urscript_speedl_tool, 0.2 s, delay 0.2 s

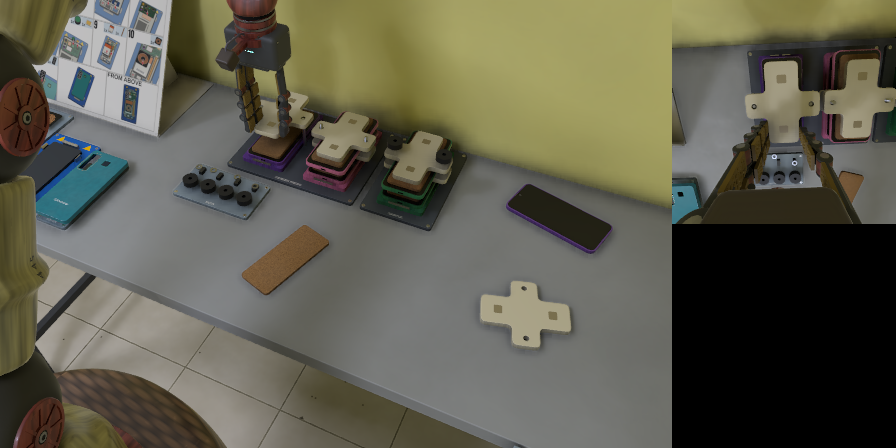R -132 662 862, 0 100 0, 90 0 -43, 47. Base. Camera 744, -2 73 68, 100 2 0

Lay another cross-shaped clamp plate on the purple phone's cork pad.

speedl(in_tool([0.000, -0.002, 0.027, 0.00, 0.00, 0.00]), a=5)
rq_move(172)
set_base([0.000, 0.000, 0.00])
